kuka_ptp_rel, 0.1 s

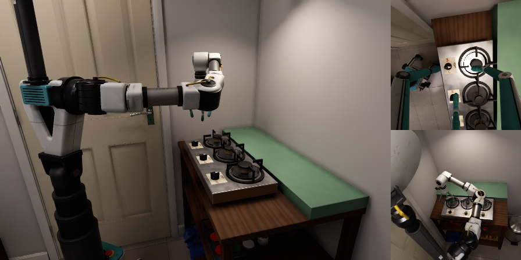R joints 84 63 -62 83 -96 110 -69, 546 -400 1028, 0 1 -100, -5 -100 -1, 91, tips 0 -51 199, 45 26 200, -44 26 199. Torso joints 330. Base. Camera -526 -797 1335, 88 36 -32, 37 -93 -3

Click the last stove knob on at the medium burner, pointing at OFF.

END
